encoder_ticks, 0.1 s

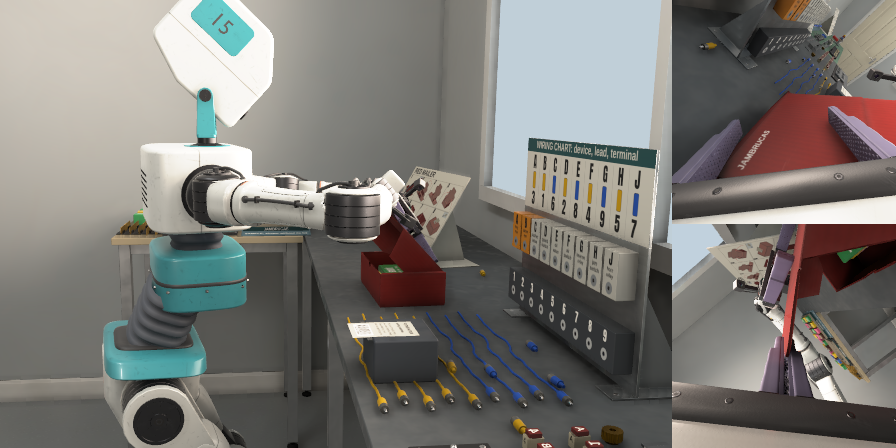R joints 91 61 -93 124 -40 10 85, 461 -8 244, 34 93 -14, -71 15 -68, 2. L joints 77 23 -72 47 -42 74 -31, 602 11 120, -8 -91 -40, -66 -26 71, 126. Torso joints 312. Base. Camera -160 -1465 444, 34 93 -16, 94 -34 1
3088,2748,993,3454,1595,2165,3017,2,2923,2306,1228,2585,1565,2894,1693,126,312,0,0,2048

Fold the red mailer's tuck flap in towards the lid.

3072,2732,1008,3435,1600,2175,3007,0,2925,2304,1230,2564,1565,2905,1684,126,312,-4,0,2036
